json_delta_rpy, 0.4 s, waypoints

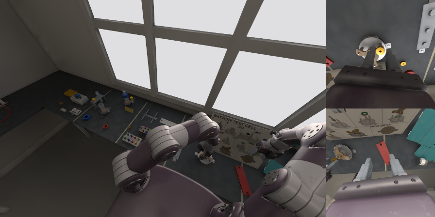R 460 -374 225, -1 0 -100, 10 -100 0, 50. L 398 -96 89, -1 0 -100, 39 92 0, 32. Base. Camera 14 30 913, 60 28 -75, 42 -91 0

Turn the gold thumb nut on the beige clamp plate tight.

{"left": {"position": {"x": -0.1, "y": 0.2, "z": -1.0}, "rotation": {"roll": 0.1, "pitch": -0.5, "yaw": 50.9}}}
